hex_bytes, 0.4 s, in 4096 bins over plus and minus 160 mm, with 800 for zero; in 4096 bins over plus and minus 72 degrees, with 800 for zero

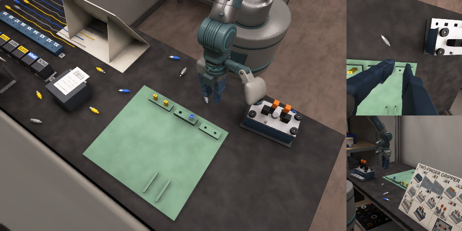R 137 678 446, 13 99 -11, 71 -17 -68, 24. Base. Camera 810, -1 87 49, 100 1 0

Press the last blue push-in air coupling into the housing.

544649A417FE7E9862BA5800800800
